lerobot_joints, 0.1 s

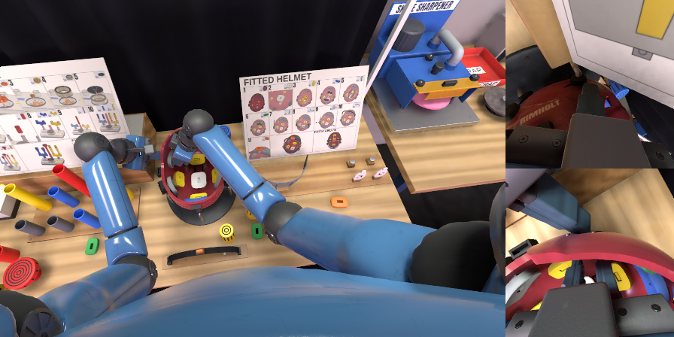R joints -34 27 80 16 -85 -35, 538 167 116, 15 44 -89, 94 -33 0, 20. L joints 15 11 102 33 -98 60, 553 221 123, 34 -47 -82, 83 -27 50, 0. Torso joints 677. Base. Head -8 61. Camera 95 -9 805, 48 -7 -88, -14 -99 0
{"right_j1.pos": -33.9, "right_j2.pos": 27.0, "right_j3.pos": 80.4, "right_j4.pos": 16.2, "right_j5.pos": -85.1, "right_j6.pos": -35.1, "right_grip.pos": 21, "left_j1.pos": 15.4, "left_j2.pos": 11.1, "left_j3.pos": 102.4, "left_j4.pos": 33.1, "left_j5.pos": -98.1, "left_j6.pos": 60.5, "left_grip.pos": 0, "t1.pos": 677.4, "forward.pos": 0.0, "left.pos": 0.0, "turn_left.pos": 0.0, "pan.pos": -8.0, "tilt.pos": 61.2}

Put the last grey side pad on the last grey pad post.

{"right_j1.pos": -34.1, "right_j2.pos": 26.7, "right_j3.pos": 80.9, "right_j4.pos": 17.1, "right_j5.pos": -83.7, "right_j6.pos": -35.4, "right_grip.pos": 22, "left_j1.pos": 15.3, "left_j2.pos": 11.1, "left_j3.pos": 101.7, "left_j4.pos": 34.9, "left_j5.pos": -99.0, "left_j6.pos": 60.3, "left_grip.pos": 0, "t1.pos": 677.3, "forward.pos": -0.1, "left.pos": -0.1, "turn_left.pos": 0.0, "pan.pos": -8.0, "tilt.pos": 61.2}
